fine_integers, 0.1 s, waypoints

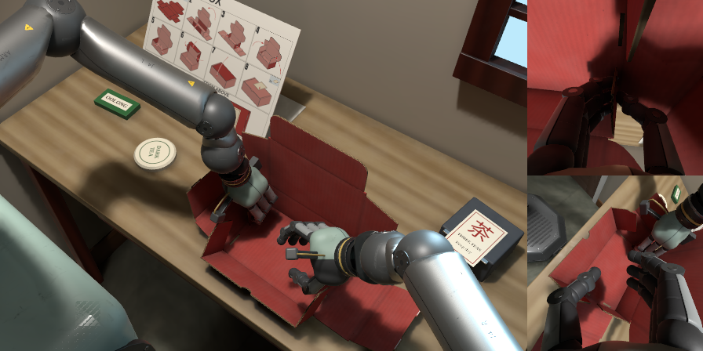R 472 -67 151, 1 68 -73, 64 56 53, 38, tips 0 -31 145, 23 26 147, 0 25 147, -23 24 147. L 568 107 40, 29 -7 -96, 0 100 -7, 0, tips 0 9 144, 23 -9 146, 0 -6 147, -23 -6 147. Base. Camera 66 -349 990, 47 41 -78, 65 -76 -1
47247,-6712,15088,-9311,-25598,-10085,3801,0,-3075,14539,2303,2647,14687,0,2496,14684,-2303,2436,14665,56797,10736,4027,-164,28503,-1027,0,0,853,14422,2303,-852,14648,0,-647,14667,-2303,-562,14669,0,0,0

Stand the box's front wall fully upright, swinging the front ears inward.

44820,-8193,16118,-8486,-22840,-13794,2953,0,-2515,14531,2303,2199,14684,0,2134,14682,-2303,2072,14665,56652,10750,3522,-49,28676,-1026,3,0,-297,13928,2303,127,14224,0,417,14208,-2303,-267,14527,2,9,4
